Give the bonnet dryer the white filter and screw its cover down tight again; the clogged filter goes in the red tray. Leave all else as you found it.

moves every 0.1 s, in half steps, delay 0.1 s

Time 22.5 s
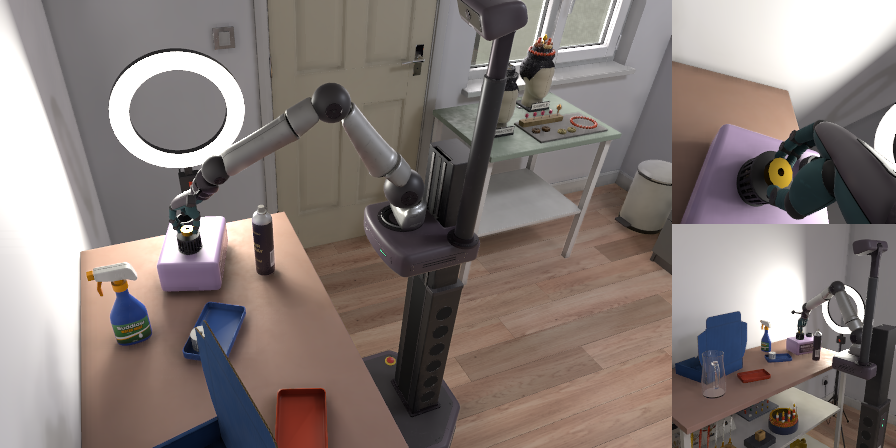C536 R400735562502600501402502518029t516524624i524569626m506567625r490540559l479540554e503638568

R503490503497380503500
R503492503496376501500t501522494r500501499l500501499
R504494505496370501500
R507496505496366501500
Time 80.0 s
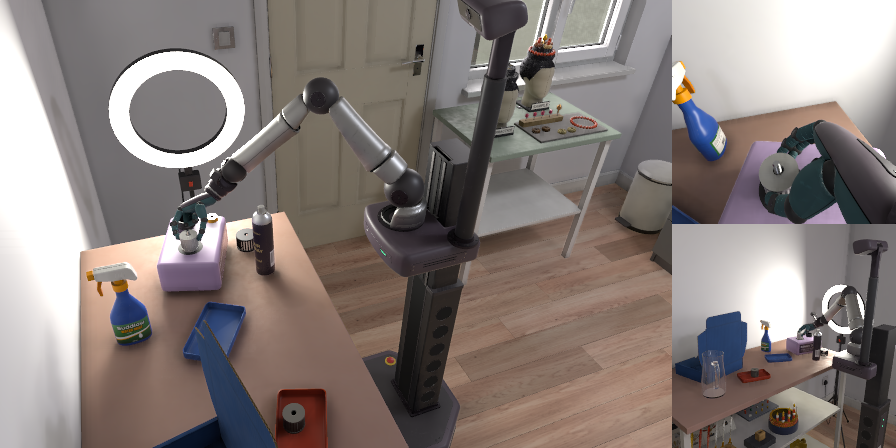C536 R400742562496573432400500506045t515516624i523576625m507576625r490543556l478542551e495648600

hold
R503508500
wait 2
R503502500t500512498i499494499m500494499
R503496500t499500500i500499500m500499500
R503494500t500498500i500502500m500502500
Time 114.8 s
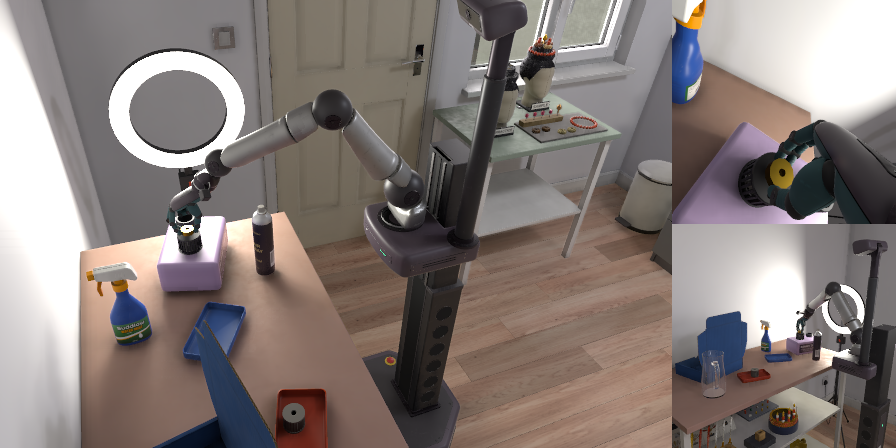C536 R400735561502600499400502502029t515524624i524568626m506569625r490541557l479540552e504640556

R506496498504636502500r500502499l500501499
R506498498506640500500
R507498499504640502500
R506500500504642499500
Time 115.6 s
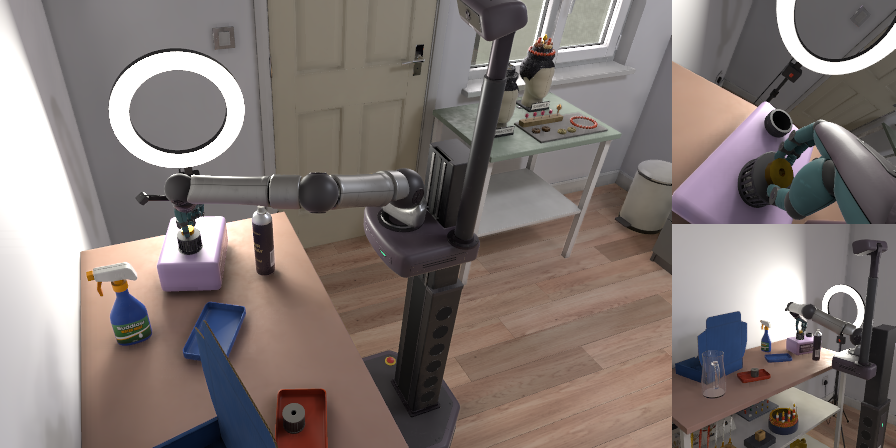C536 R400735561499600500491500600029t516525624i524568626m506569625r490543556l478542551e494677525

R504498502500558497500
hold
hold
hold
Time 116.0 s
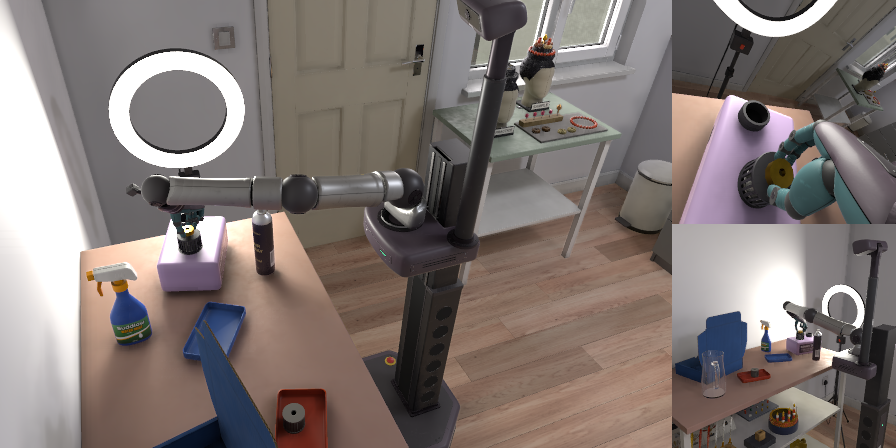C536 R400735561500600501531499595029t515524624i524568626m506569625r490543556l478542551e483685536

hold
hold
R504498499498496501500t500512497i499493498m500494498
R504498499498494501500t499500500i500499500m500499500
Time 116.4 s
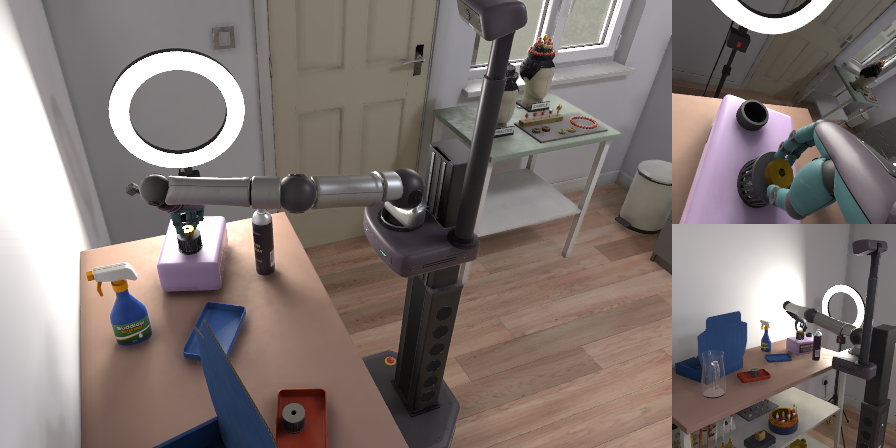C536 R400735561500600500532500595029t516524624i524568626m506569625r490543556l478542551e482686537

R504498499500488500500t500498500i500502500m500502500
R506498500500482500500t500496500i500504500m500504500
R506500500500464500500t500491500i499511500m500509500r500499502l500499501
R505498503500444500500t499493500i499511499m500509499r500497503l501498505e554470438
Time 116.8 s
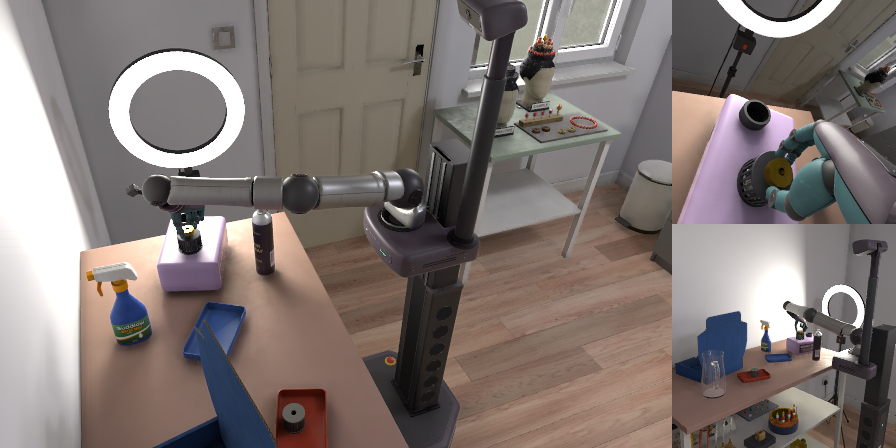C536 R400735561500600500526500597036t516521624i524572626m507572625r490543556l478542551e484684535

R504498502500414500500i499506500m500505500r500499505l500499504
R504496502500390500500r500499503l501498504
R504496502501374502500i500498500r500501504l500499504
R504496502501366502500r500500504l501499504
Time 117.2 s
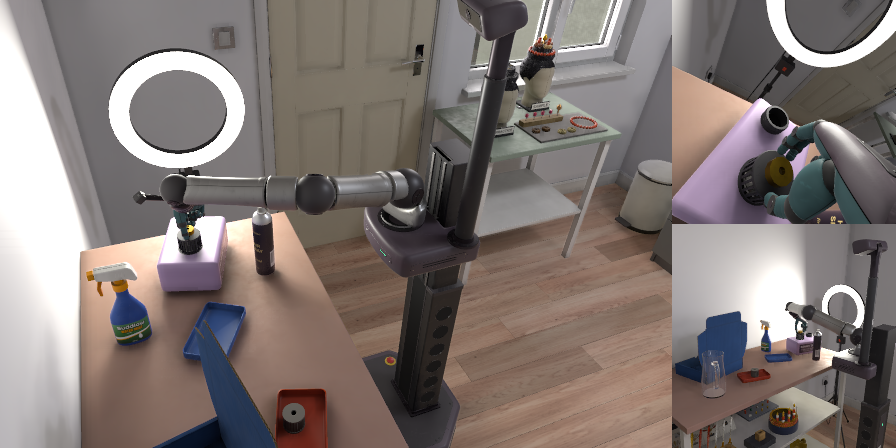C536 R400735561501600499482501598050t515515624i523580626m507579625r490541561l478539556e494678524

R501494502501364502500
R500494503501362502500r500500502
R498492501500364503500r500500502l500500501
R500492503500366503500r500499501
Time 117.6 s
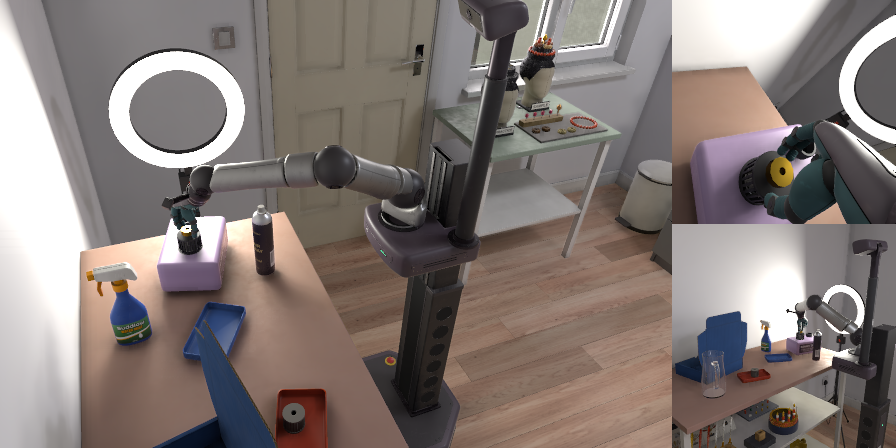C536 R400734561502600499421502562049t515515624i524578625m507579626r490541564l479539559e505659526

R500490503500372503500r500499501
R500490503498374504500e478424708
R500490503498376504500e471458706
R500490503497374505500e464490692
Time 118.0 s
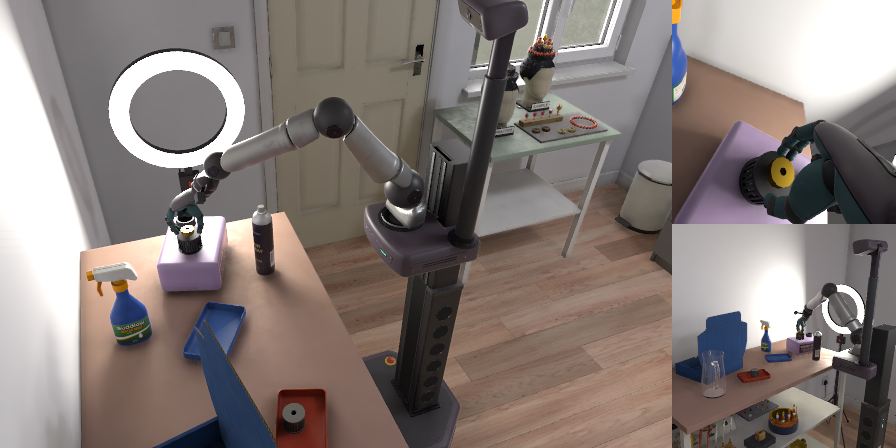C536 R401735561503600500400503498049t515515624i524578625m507579626r490540566l479539560e505641553

R501492504497370505500
R500492506495366504500
R500496506495364504500
R501498504494362502500
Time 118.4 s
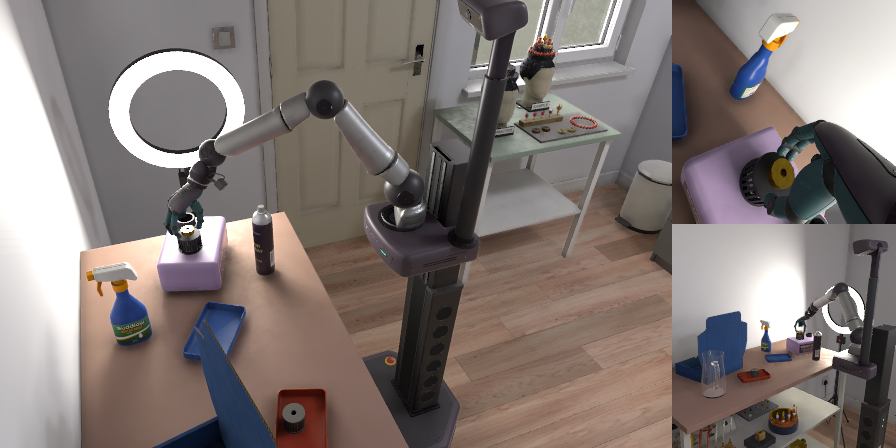C536 R401735561501600502424502434049t515515624i524578625m507579626r490540566l479539560e498641580

R502498506496362501500
R504498505496364501500
R504498505497374500500
R503498503499390498500
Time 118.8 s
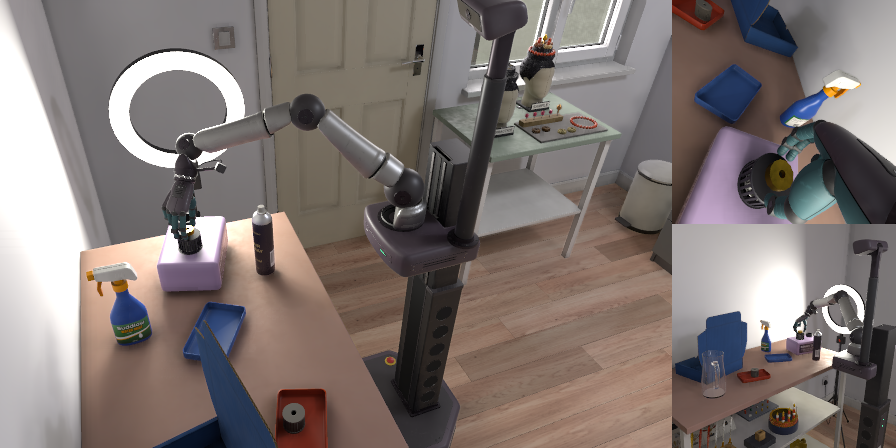C536 R400735561499600501488501401049t515515624i524578625m507579626r490540566l479539560e486655591

R503500503499424498500
R504500502499456498500
hold
hold
